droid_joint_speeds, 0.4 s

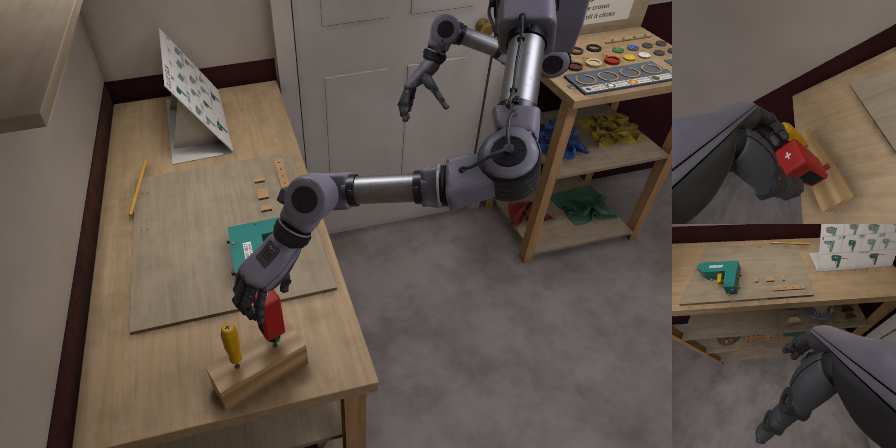R joints -29 1 136 -157 91 -165, 222 -64 1049, -37 44 -82, 92 6 -39, 96, tips 15 -12 123, 26 105 124, 5 106 125, -16 106 122, -40 102 103. L joints -11 65 89 34 -55 59, 430 688 1088, 0 0 -100, -68 -73 0, 58, tips 15 -10 124, 24 -83 125, 5 -83 125, -14 -83 122, -36 -83 110. Torso joints 730. Base. Camera 133 1263 1846, 19 -71 -68, -97 -23 -4

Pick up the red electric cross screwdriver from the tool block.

[0.00, -0.01, 0.00, -0.01, 0.00, -0.01, 0.00, 0.000, 0.000, 0.000, 0.000, 0.000, 0.000, 0.000, 0.000, 0.000, 0.000, 0.000, 0.000, 0.000, 0.000, 0.000, 0.24, -0.39, -0.30, -0.25, 0.07, -0.29, 0.39, 0.000, 0.000, 0.000, 0.000, 0.000, 0.000, 0.000, 0.000, 0.000, 0.000, 0.000, 0.000, 0.000, 0.000, 0.000, 0.000, 0.000, 0.000, 0.000]
